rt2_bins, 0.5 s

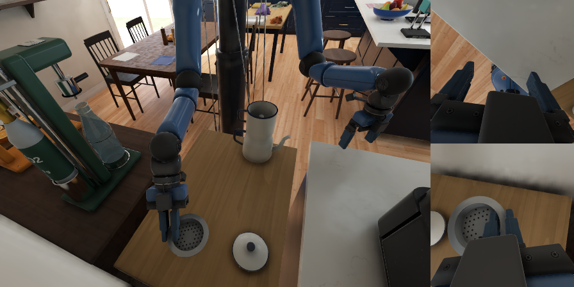R 730 -413 83, 68 -15 -72, -21 -98 0, 15. L 573 249 79, 0 0 -100, 0 -100 0, 94. Base. Camera 943 -310 582, -70 11 -70, 22 97 -7

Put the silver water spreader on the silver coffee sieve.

0 109 154 151 126 127 143 254 128 128 128 128 128 128 0 128 128 128
